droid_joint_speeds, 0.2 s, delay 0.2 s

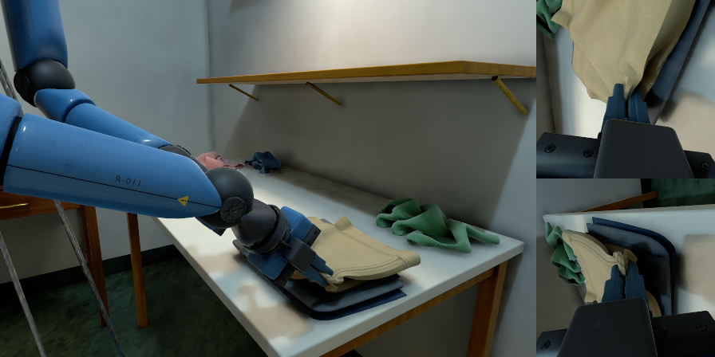R joints -4 -16 85 8 -23 80, 465 -179 69, 72 10 -68, -68 -9 -73, 7. L joints -48 -5 76 -50 -53 -9, 435 22 69, 72 10 -68, -68 -10 -73, 7. Torso joints 841. Base. Camera 184 -595 350, 40 88 -25, 91 -42 0

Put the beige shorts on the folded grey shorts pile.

[0.01, 0.00, -0.14, 0.17, 0.20, -0.17, 0.95, -0.05, 0.02, -0.12, -0.07, 0.03, 0.14, 0.93, 0.000, 0.000, 0.000, 0.00]
